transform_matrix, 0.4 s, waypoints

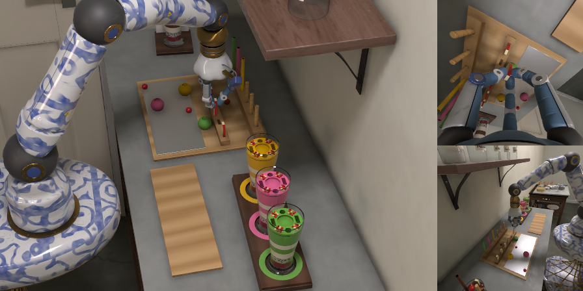R 493 205 959, 2 2 -100, -100 8 -2, 6, tips 0 -13 148, 9 5 147, -9 5 147. Base. Camera 205 -1151 2053, 16 73 -67, 98 -21 0
matrix: -0.081 -0.996 0.020 0.493 -0.996 0.082 0.020 0.205 -0.022 -0.018 -1.000 0.959; gripper: 0.006; thumb: 0.000 -0.013 0.148; index: 0.009 0.005 0.147; middle: -0.009 0.005 0.147
base: 0.000 0.000 0.000

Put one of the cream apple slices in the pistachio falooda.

matrix: -0.533 -0.846 0.017 0.473 -0.845 0.533 0.030 0.129 -0.034 0.002 -0.999 1.007; gripper: 0.003; thumb: 0.000 -0.010 0.147; index: 0.009 0.002 0.146; middle: -0.008 0.003 0.146
